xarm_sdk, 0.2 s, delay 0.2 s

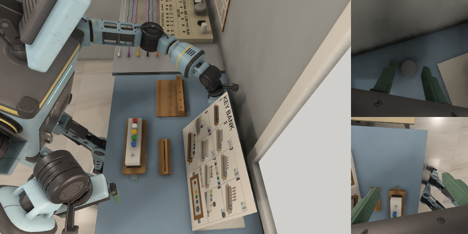R 394 -331 304, 0 -1 -100, -86 -50 0, 110. L 737 226 39, 47 -15 -87, -29 -96 0, 44. Base. Camera 609 -436 920, -9 55 -83, 98 19 2
right.set_servo_cartesian([394.4, -331.0, 304.4, 180.0, -0.5, -59.9])
right.set_gripper_position(850)
left.set_servo_cartesian([737.4, 226.3, 39.2, 179.7, -29.6, -16.5])
left.set_gripper_position(336)
base.move(0.0, 0.0, 0.0)

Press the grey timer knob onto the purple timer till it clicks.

right.set_servo_cartesian([394.2, -331.3, 304.5, 180.0, -0.5, -59.9])
left.set_servo_cartesian([738.5, 224.4, 20.8, 179.6, -29.5, -16.5])
